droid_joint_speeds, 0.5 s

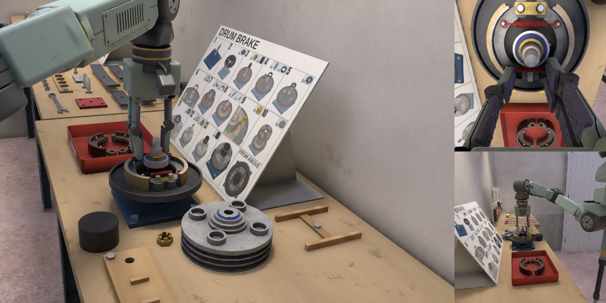R joints 52 108 -71 117 -65 97 138, 612 77 104, -1 0 -100, -93 -37 1, 38. Torso joints 566. Base. Camera 672 -670 410, 9 92 -39, 100 -7 7

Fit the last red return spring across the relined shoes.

[0.01, 0.00, -0.01, 0.03, -0.03, -0.02, 0.02, 0.71, 0.000, 0.000, 0.000, 0.000]
